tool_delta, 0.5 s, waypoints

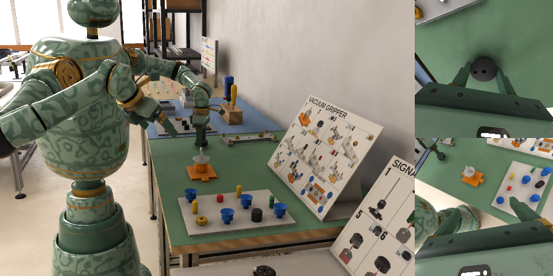R -136 315 1026, 42 76 49, 75 0 -66, 110. L -24 531 1548, -1 100 0, -25 0 -97, 55. Base. Camera 555, 0 32 95, 100 0 0

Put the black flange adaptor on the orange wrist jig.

R501501500 L522546460500500552490 B500500499
